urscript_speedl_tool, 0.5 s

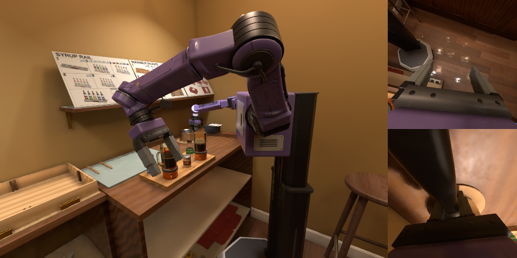R -18 389 1444, -13 98 -16, 78 0 -63, 28. L -79 193 430, 48 83 -28, -51 0 -86, 88. Base. Camera 428, -1 23 97, 100 4 0

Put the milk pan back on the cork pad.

speedl(in_tool([0.004, 0.000, 0.014, 0.00, 0.00, 0.00]), a=5) # right
rq_move(255) # right
speedl(in_tool([0.000, 0.000, 0.000, 0.00, 0.00, 0.00]), a=5) # left
rq_move(16) # left
set_base([0.000, 0.000, 0.000])
